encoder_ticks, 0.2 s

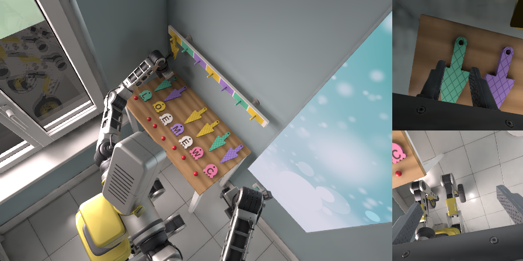R joints -11 141 47 94 144 -105 39, 330 -233 287, 0 0 -100, 0 -100 0, 110. L joints 60 60 -25 73 61 -102 3, 510 516 47, 31 4 -95, 12 -99 0, 36. Torso joints 158. Base. Camera 98 -226 1178, 29 32 -90, 84 -54 8
1922,3654,2578,3121,3691,856,2495,110,2728,2735,1761,2883,2737,890,2087,36,158,0,0,2048

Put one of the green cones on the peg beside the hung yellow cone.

1921,3654,2578,3121,3691,856,2495,110,2729,2735,1761,2881,2736,891,2087,36,158,0,0,2048
